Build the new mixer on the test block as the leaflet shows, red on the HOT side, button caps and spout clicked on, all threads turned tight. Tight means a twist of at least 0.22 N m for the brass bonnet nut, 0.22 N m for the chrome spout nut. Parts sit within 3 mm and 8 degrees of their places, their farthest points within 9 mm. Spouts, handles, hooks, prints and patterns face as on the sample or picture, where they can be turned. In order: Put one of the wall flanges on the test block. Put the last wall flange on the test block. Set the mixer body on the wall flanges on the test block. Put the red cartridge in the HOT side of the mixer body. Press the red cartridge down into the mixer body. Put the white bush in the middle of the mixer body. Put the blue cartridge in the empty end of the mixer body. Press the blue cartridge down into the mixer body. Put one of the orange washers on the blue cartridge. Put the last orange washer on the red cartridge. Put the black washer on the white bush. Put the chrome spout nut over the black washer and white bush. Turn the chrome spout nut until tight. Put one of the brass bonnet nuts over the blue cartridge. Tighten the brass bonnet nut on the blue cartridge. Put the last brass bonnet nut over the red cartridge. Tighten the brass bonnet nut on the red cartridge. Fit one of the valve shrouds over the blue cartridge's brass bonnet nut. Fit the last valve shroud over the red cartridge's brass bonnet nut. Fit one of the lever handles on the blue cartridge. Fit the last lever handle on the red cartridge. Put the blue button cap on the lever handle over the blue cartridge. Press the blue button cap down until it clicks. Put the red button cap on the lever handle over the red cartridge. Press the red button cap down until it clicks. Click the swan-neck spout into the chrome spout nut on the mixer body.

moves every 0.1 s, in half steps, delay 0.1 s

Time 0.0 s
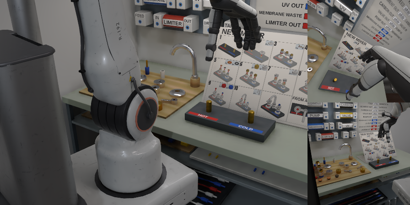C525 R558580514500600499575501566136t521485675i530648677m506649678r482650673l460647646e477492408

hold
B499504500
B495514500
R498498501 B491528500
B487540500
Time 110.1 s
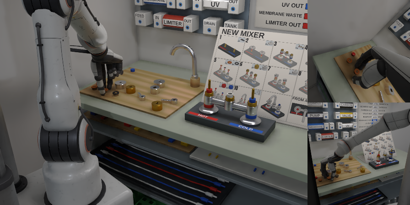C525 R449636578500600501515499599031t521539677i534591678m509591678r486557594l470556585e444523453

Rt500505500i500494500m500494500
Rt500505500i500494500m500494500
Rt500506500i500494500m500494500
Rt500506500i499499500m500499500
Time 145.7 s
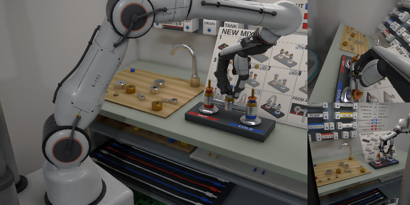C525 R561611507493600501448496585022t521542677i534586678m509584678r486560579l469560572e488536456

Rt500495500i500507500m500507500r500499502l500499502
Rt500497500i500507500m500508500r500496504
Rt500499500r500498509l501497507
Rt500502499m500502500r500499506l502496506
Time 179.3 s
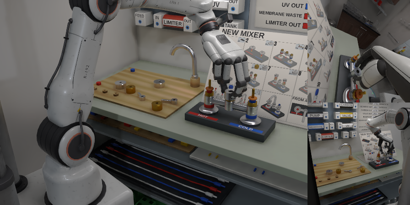C525 R562611507504600493550492414037t520537676i534595678m508595678r486560580l469559572e466529467

R496498497500440500500t501497501m501507500r500498505l500499505
R496496496500426500500m501504499r501496506l501496506
R497498495502416499500r500498508l501497507
R497498495503414501500m500499500l500500504
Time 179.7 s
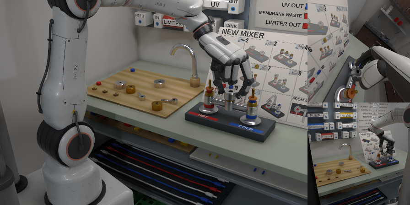C525 R562612507505600495588493453044t521534677i534599678m509600677r486557587l469556579e453524453

R496496496503416501500r500501505l500501504
R496496497504424498500r500500503l501500502
R498496496504434498500r500500503l501499503
R500498496504446498500
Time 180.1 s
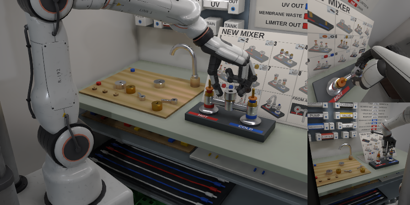C525 R561612507505600499599495509044t521534677i534599678m509599678r486557593l470556583e443523443

R500498496504456498500
R500498496502460499500
R501498497502462499500
R501498497503464501500
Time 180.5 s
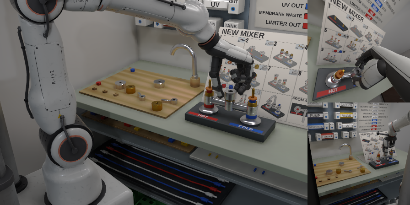C525 R561612507505600501592495540044t521534677i534599678m509599678r486557594l469556585e440523442

R501498497503464501500
R501498497503462501500
R501500497503460501500
R501500497503460501500
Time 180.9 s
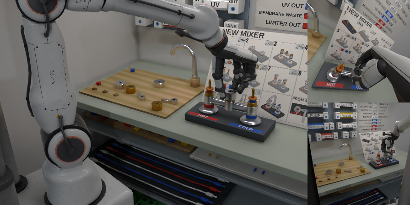C525 R561612507504600503576495565044t521534677i534599678m509599678r486557594l469556585e443523444

R501498497503454501500
R499498498501448502500
R502498499501444502500
R502500499501436502500
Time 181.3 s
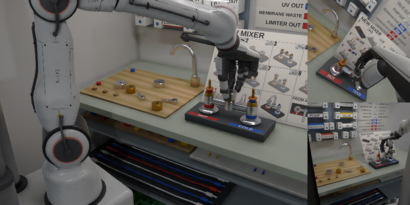C525 R561611507503600505546495589044t521534677i534599678m509599678r486557594l469556585e452523446

R502500499501428502500
R502500499502420504500
R502500499502416504500
R502500499500412504500
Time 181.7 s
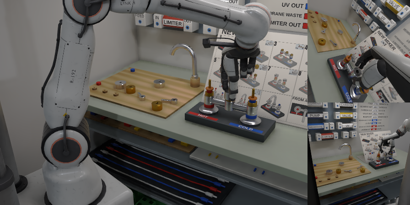C525 R561611507500600506488494599044t521534677i534599678m509599678r486557594l469556585e471528450

R502500499498418505500
R500502500498428505500
R498500501500446504500
R500500500500468504500
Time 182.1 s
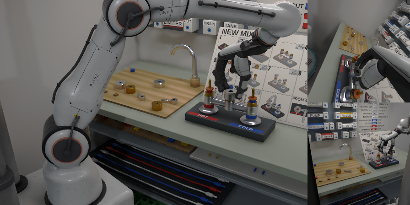C525 R562611507496600506439493579044t521534677i534599678m509599678r486557594l469556585e489536455

R499500498497482504500
R498500501497490504500
R498498501498494501500
hold
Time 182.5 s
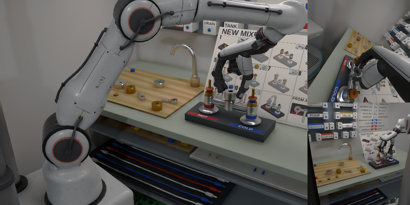C525 R562611507494600504432493573044t521534677i534599678m509599678r486557594l469556585e493539457

hold
hold
Rt501504500i500498500m500497500
Rt501506500i500496500m500495500
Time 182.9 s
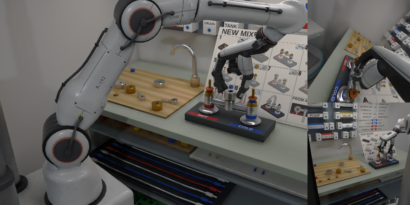C525 R562611507494600504432493573043t521534677i534599678m509599678r486557594l469556585e493539457

hold
R497498499500502500500t500505500i500496500m500495500
R497500499500510500500t500499500i500496500m500495500
R497500499500522500500i500496500m500495500
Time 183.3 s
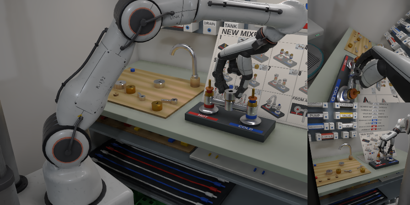C525 R562611507494600504434493575034t521538677i534594678m509593678r486557594l469556585e492539457

R496500497500542500500t500506498i500499499m500499499
R496500497502560499500t502518496i499496499m500495498r500500497l501500497
R496498497501574497500t503527493i499492498m500491496r500500496
R495496498501584497500t504527493i498490498m500489496r500500496l501501496
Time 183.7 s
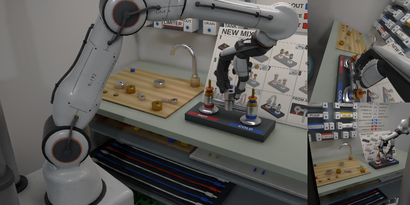C525 R562612507496600505470494595031t521541676i534593678m509592678r486557591l470556582e480531452

R494496501501588497500i498488497m500488496r500500496l501501496
R494498501501588497500r500500496
R494498501500580496500r500501496l501501497
R494498501500572496500r500501496l500501497
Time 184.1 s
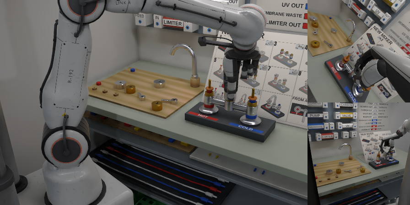C525 R561612507499600505534495594030t520541677i534592678m509592678r486557587l470557578e458524447

R496498502500564496500
R496498502500556496500r499501496l500501497
R496498502500548496500
R496498502499544498500r500501497l500501497
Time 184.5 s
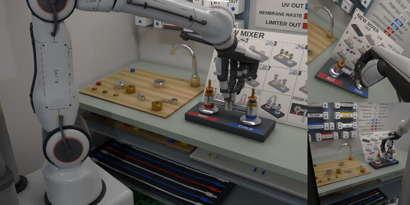C525 R561612507503600504570495571030t520541677i534592678m509592678r486558582l470559574e445523444

R499498503499542498500m499489495r500502497
R499498503499538498500
R499498503499536498500
R499498503499538498500
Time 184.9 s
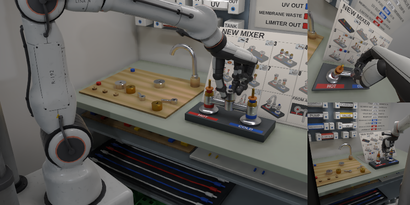C525 R561612507504600503588495547030t520541677i534592678m508592677r486560580l469559573e441523443

R499498503499538498500
R499498503499538498500
R499498503497542499500
R499498503497548499500t506525493r499501499
